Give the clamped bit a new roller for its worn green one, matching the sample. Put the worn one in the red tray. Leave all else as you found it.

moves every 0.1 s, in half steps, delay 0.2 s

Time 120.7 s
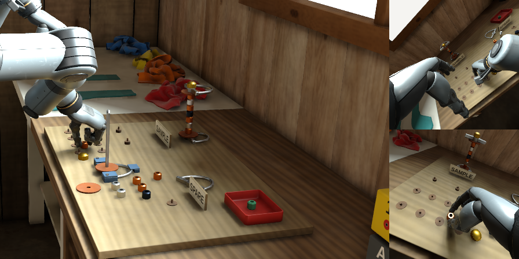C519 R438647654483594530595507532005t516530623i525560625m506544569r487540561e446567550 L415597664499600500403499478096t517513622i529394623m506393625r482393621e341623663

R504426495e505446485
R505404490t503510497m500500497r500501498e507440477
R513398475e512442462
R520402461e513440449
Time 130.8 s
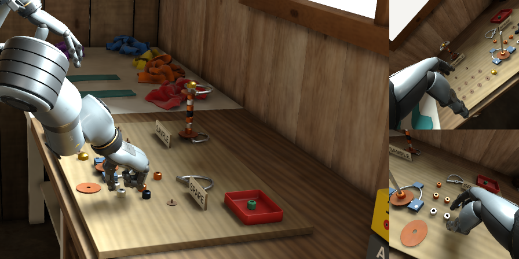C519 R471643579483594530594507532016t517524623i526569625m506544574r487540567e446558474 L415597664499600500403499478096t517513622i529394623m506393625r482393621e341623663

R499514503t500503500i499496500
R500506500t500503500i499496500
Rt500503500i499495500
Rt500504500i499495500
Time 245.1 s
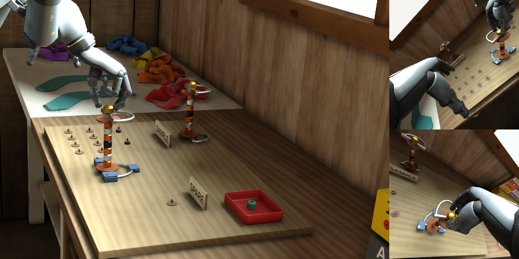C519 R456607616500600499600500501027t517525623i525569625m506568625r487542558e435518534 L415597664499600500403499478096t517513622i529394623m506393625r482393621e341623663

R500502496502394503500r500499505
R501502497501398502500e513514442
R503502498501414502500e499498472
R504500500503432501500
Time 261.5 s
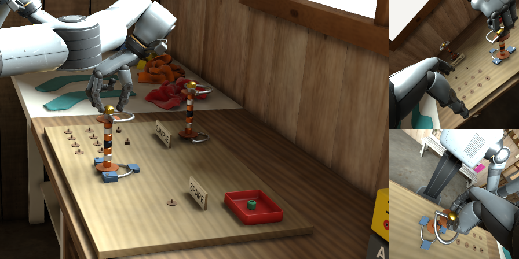C519 R457608615500600500402500479026t517525623i525567625m506569624r487541567e449560543 L415597664499600500403499478096t517513622i529394623m506393625r482393621e341623663

R502500499500532500500t500503500i500501499
R502500499500550500500t500503500i500501500
R499500498500574500500t500504500i500501500e523488424
R496500498500596500500i500501500
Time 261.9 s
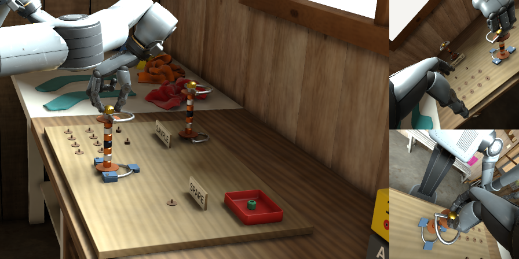C519 R457608615500600500400500498022t517530623i525567624m506569624r487541567e451559539 L415597664499600500403499478096t517513622i529394623m506393625r482393621e341623663

R496498498500604500500t501502500i500498500m500499500e514470394
R494500499500606500500t502506498i500495499m500497499r500500498
R494500499502604499500t502511496i499492498m500494498r500500497e491440414
R496500500502600499500
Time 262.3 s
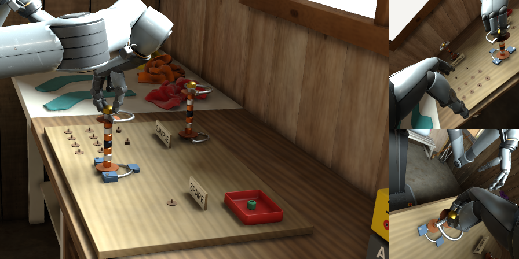C519 R457609615500600499422501563021t517531624i525568625m506569624r487541567e455555520 L415597664499600500403499478096t517513622i529394623m506393625r482393621e341623663

R496500500502588499500t501511497r500500497
R495498503503576501500r500500497e465414486
R497498502501568502500t502511497
R498498501500564500500m500496499r500500497e453412523
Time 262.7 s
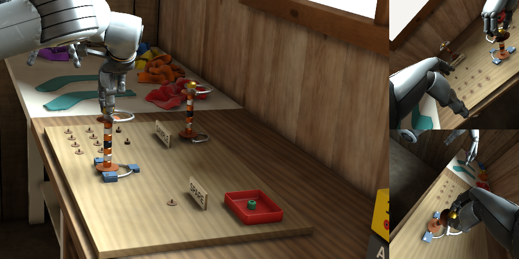C519 R456609615500600499482501598018t516532623i525566624m506567624r487541563e452541506 L415597664499600500403499478096t517513622i529394623m506393625r482393621e341623663

R497498502499560498500e451420531
R497498502499560498500r500500497
R498500501500564500500r500501497
R501498502500580500500e493490526
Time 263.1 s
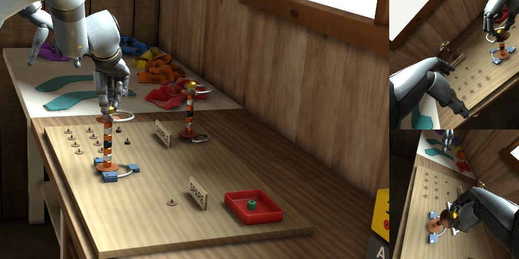C519 R456609615500600499528501596018t516532623i525566624m506567624r487541560e442523510 L415597664499600500403499478096t517513622i529394623m506393625r482393621e341623663

R502498503500594500500
R500498504499604498500r500501499e478482570
R500498504499608498500
R502498503499608498500e467490594
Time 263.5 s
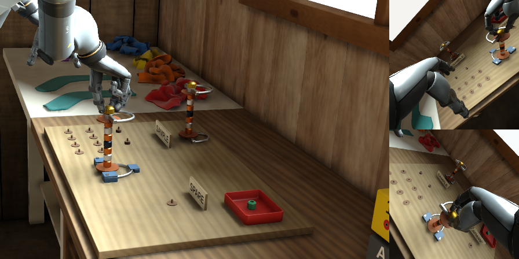C519 R456609615499600500572501569018t516532623i525566624m506567624r487542557e440519517 L415597664499600500403499478096t517513622i529394623m506393625r482393621e341623663

R501498502499608498500
R501498502499608498500e469512593
R501498502500608500500
R502498499498608501500
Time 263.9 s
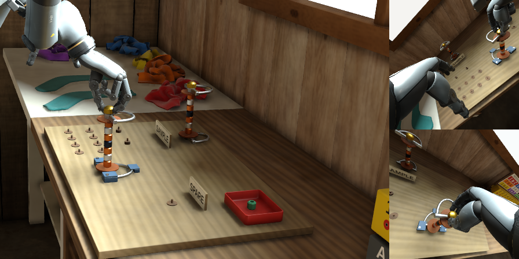C519 R456609616500600500599500487018t516532623i525566624m506567624r486542556e433517535 L415597664499600500403499478096t517513622i529394623m506393625r482393621e341623663

R502500499498604501500e483542570
R501500497497586499500
R499500498497564499500
R499500498500534500500
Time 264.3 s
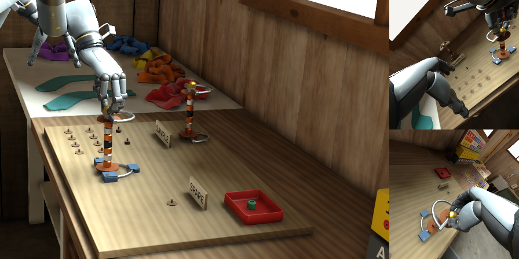C519 R457609616500600501561500421018t516532623i525566624m506567624r486542556e429525552 L415598664499600500403499478096t517513622i529394623m506393625r482393621e341623663

Rt502509498i500495499m500497499
R501498497500502500500t502507498i500496499m500498499r500501500
hold
hold
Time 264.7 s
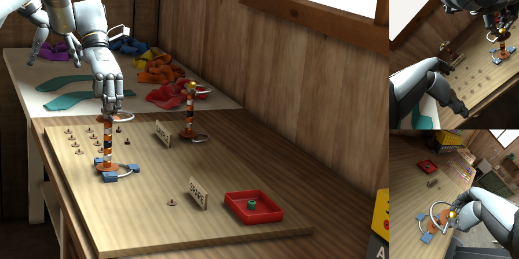C519 R456609616500600500542500409018t517532623i525566624m506567624r486542556e428529557 L415597664499600500403499478096t517513622i529394623m506393625r482393621e341623663

R499498498500494500500t501506499i500497500m500498500
R499498498500488500500t500502500i500499500m500499500
R499496498500476500500t500499500i500501500m500501500
R499496498501458502500t500499500m500502500
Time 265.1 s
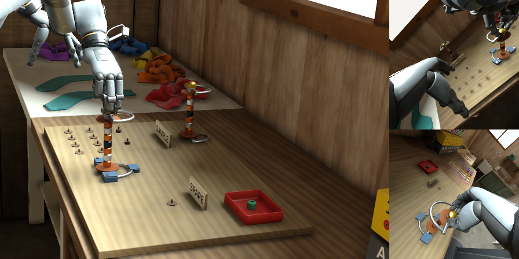C519 R456609616500600500544500410019t517531623i525566625m506567624r486543556e428529557 L415598664499600500403499478096t517513622i529394623m506393625r482393621e341623663

R499494498501428502500t500499500i500502500m500503500e504460457
R499494498502402499500t500499500i500502500
R496496498502390499500i500501500m500501500
R496500498501388502500m500498500e521466413
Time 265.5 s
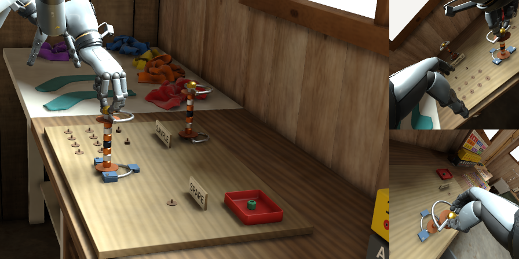C519 R457608616500600500577500436023t517529624i525568625m506569624r486543556e429524551 L415598664499600500403499478096t517513622i529394623m506393625r482393621e341623663

R499500498501386502500t500497500m500498500r500498504
R499500498501386502500m500499500r500499505e532492400
R498502497501386502500t500497500r500499505
R497502495503390501500r500499505e531516407
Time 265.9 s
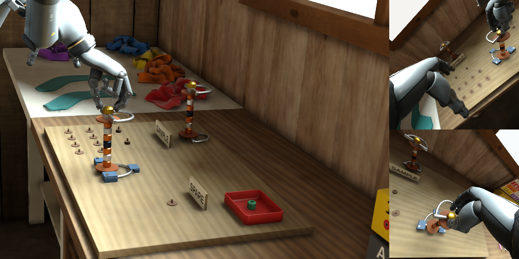C519 R456608616500600500600500504024t517528624i525569625m506568624r486543557e433517534 L415597664499600500403499478096t517513622i529394623m506393625r482393621e341623663

R499502494503400501500t500499500m500501500r500499504
R501502497501408502500r500499504e509508450
R502502499501418502500e494494480
R503498501503430501500e500500488
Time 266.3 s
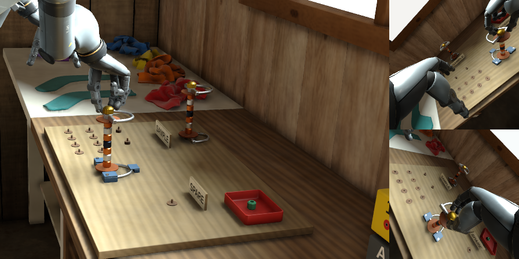C519 R456608615500600499560501580027t517525624i525569625m506569624r487541564e440519515 L415597664499600500403499478096t517513622i529394623m506393625r482393621e341623663

R501500502503440501500e527538476
R502502499500444500500e552578463
R504502495500444500500e554594466
R507504496500440500500
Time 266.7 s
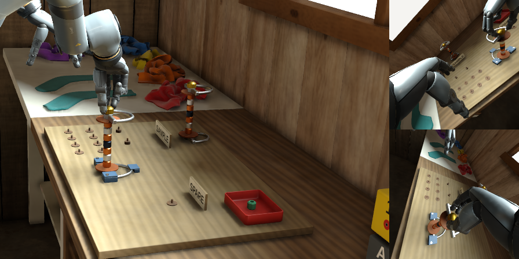C519 R455608616500600500513500599028t517525624i525569625m506569624r487541566e442522510 L414597664499600500403499478096t517513622i529394623m506393625r482393621e341623663

R502504499500448500500
R497500502500472500500
hold
hold
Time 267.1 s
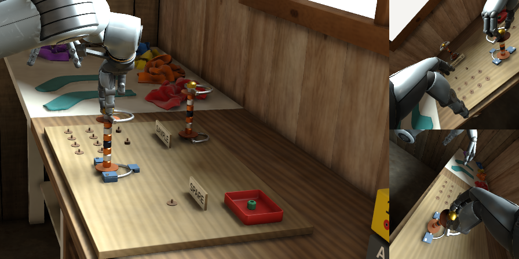C519 R456609615499600500475500597028t517525624i525569625m506569624r487541566e451539506 L415597664499600500403499478096t517513622i529394623m506393625r482393621e341623663

hold
hold
hold
R503502501
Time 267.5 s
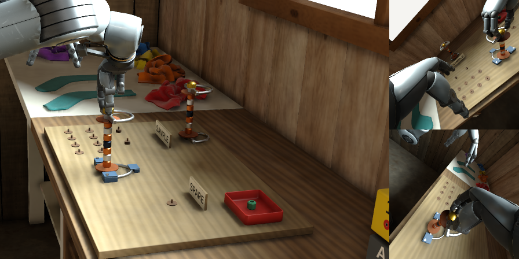C519 R456609615500600500474500597028t517525624i525569625m506569624r487541566e451540506 L415597664499600500403499478096t517513622i529394623m506393625r482393621e341623663

hold
hold
hold
R500500500500502500500t500505500i500496500m500496500
R500502500500506500500
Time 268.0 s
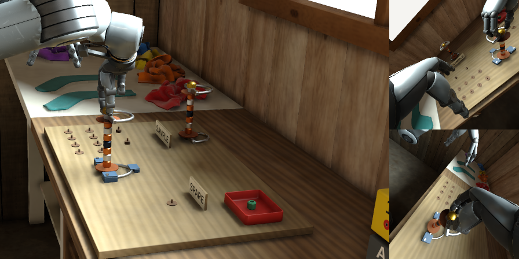C519 R456609615500600500474500597028t517525624i525569625m506569624r487541566e452541506 L415597664499600500403499478096t517513622i529394623m506393625r482393621e341623663

R500502500500510500500t500505500i500495500m500496500
R500500500500516500500t500499500i500501500m500496500
R500500500500532500500t500501500i500499500m500501500e482458502
R500500500500548500500t501511497i500494499m500496499r500500499
